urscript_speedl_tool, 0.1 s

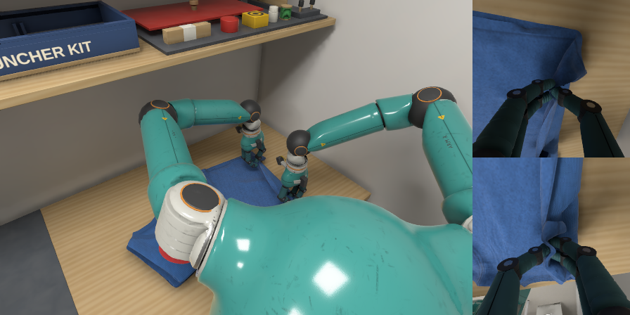R 198 693 615, 5 100 3, 83 -6 55, 0, tips 0 -9 144, 12 3 146, -12 3 146. L 90 690 794, 15 98 12, 80 -19 57, 0, tips 0 8 146, 12 -2 146, -12 -4 148. Base. Camera 738, 2 65 76, 100 -3 0

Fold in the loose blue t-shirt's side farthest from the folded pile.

speedl(in_tool([-0.002, 0.014, -0.015, -0.21, 0.03, 0.00]), a=5) # right
rq_move(255) # right
set_thumb([0.000, 0.000, 0.000]) # right
set_index([0.000, 0.000, 0.000]) # right
set_middle([0.000, 0.000, 0.000]) # right
speedl(in_tool([-0.001, 0.018, -0.022, -0.62, 0.00, -0.01]), a=5) # left
rq_move(255) # left
set_thumb([0.000, 0.000, 0.000]) # left
set_index([0.000, 0.000, 0.000]) # left
set_middle([0.000, 0.000, 0.000]) # left
set_base([0.000, 0.000, 0.00])
